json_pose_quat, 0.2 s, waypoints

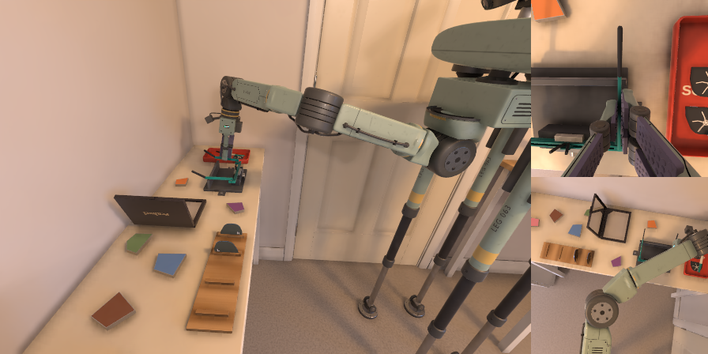R 812 -308 67, 15 6 -99, -16 -98 -8, 3. Base. Camera 772 535 440, -12 -87 -48, -99 12 3
{"arm": {"position": [0.812, -0.308, 0.067], "rotation": [0.036, -0.993, 0.084, -0.074], "gripper": 0.003}, "base": [0.000, 0.000, 0.000]}

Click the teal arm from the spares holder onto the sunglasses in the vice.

{"arm": {"position": [0.812, -0.306, 0.064], "rotation": [0.008, -0.996, 0.081, -0.047], "gripper": 0.000}}
